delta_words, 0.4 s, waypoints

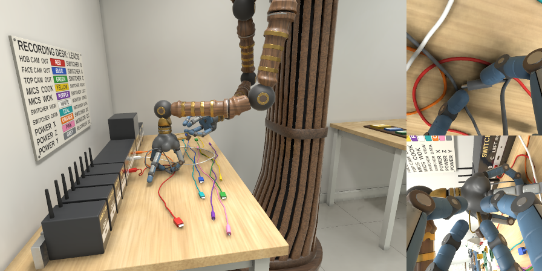R -80 261 1174, -77 16 -62, 54 69 -49, 31, tips 0 -26 179, 25 0 179, 0 25 179, -25 0 179. L -176 429 1036, 0 100 0, 93 0 -36, 29, tips 0 24 163, 144 0 160, 0 -24 163, -146 0 157. Base. Camera 436, -1 25 97, 100 3 0

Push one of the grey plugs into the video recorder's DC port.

R right 0i499501500m500500500r500500500 L left 1 up 38 near 1t500501500i503500497m500499501r500500500 B500500500
